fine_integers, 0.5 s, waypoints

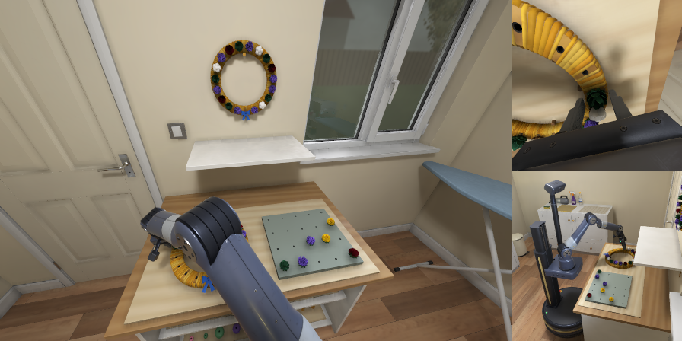R 550 386 63, 33 0 -94, -1 100 0, 47. Base. Head -10 30. Camera 30 139 691, 85 -15 -50, -17 -98 0
54963,38597,6303,-77,28016,-12,4658,0,0,0,-1750,5238

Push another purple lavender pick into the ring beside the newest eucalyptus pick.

54856,37891,9397,-76,28036,-13,4658,-1,14,-2,-1751,5242
